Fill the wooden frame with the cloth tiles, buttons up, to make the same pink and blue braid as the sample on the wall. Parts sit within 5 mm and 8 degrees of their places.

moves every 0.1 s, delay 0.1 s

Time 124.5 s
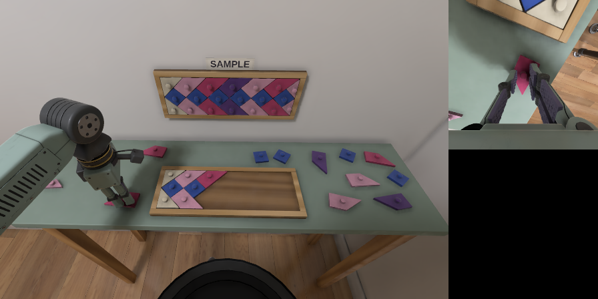C548 R437622320500600500532500405017e414573233

hold
hold
hold
hold
R500496500
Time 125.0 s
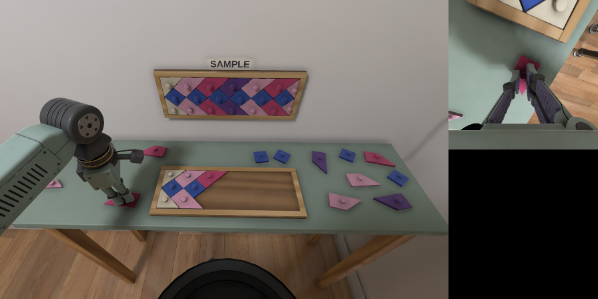C548 R437622320500600500532500405011e414573233

R500490500
R501484500500496500500
R504483500500490500500
R511483500500482500500
R519484499500475500500
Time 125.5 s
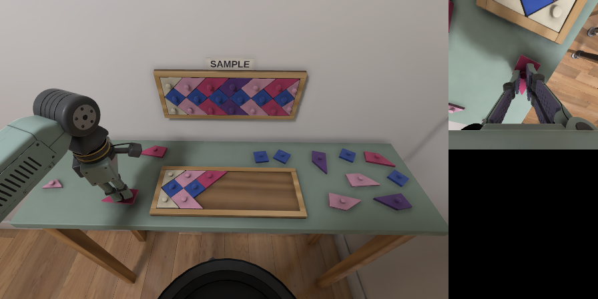C548 R438616319500600500541500409011e414568234

R525486499500469500500
R527489499500466499500
R528492499500464499500
R529495498500463499500
R530496498500463500500
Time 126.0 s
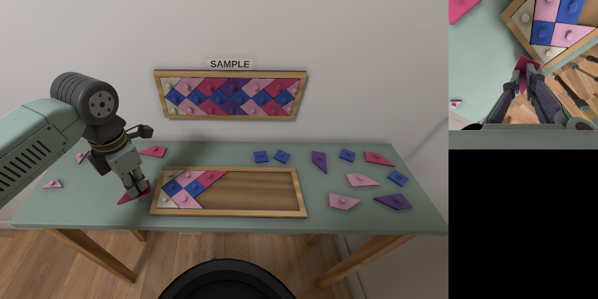C548 R451610319500600500584500446011e415558237

R530497498500463500500
R529498498500463500500
R529499499500463499500
R530500499500462499500e502492515
R530501498500463499500e500499517
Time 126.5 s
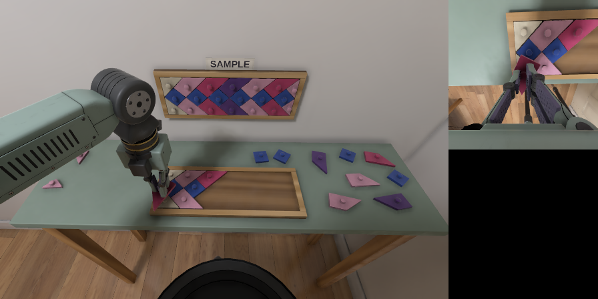C548 R467609318500600500600500508010e418548243

R530502498500462500500e499504522
R530502498500462500500e501498521
R530503499500462500500e500502524
R529504499500463500500e502498524
R527505499500466499500e502503524
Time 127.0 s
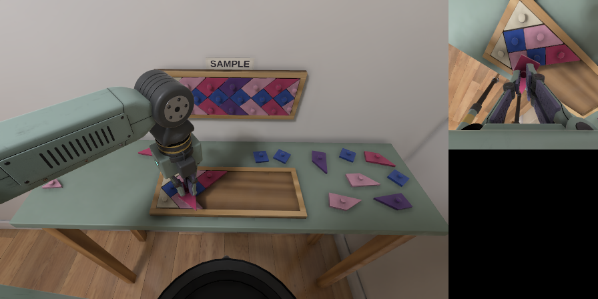C548 R482610317500600500574500568010e419548255

R525506498500469499500e503500521
R519507499500476500500e503498517
R512507500500484500500e502500512
R506505500500491500500e500504508
hold
